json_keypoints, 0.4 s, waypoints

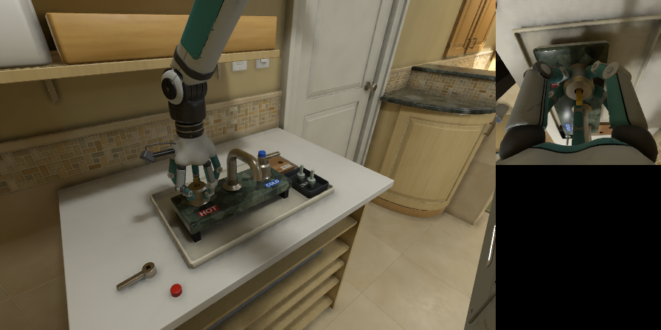R 646 82 108, 0 0 -100, 38 -93 0, 44, tips 0 -29 146, 29 -9 147, 18 25 146, -17 24 146, -28 -9 147. Base. Camera 205 346 469, 61 -61 -51, -71 -71 0
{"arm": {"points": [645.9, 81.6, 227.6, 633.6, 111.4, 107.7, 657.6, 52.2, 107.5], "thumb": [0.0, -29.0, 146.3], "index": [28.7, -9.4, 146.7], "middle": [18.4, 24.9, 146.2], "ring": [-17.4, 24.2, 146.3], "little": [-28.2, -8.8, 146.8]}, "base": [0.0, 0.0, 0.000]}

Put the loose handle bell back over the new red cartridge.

{"arm": {"points": [645.4, 82.1, 228.9, 632.6, 113.6, 109.0, 658.2, 51.1, 108.9], "thumb": [0.0, -29.9, 146.2], "index": [31.2, -9.9, 147.1], "middle": [19.7, 25.7, 146.5], "ring": [-19.1, 25.7, 146.8], "little": [-30.7, -9.2, 147.1]}}
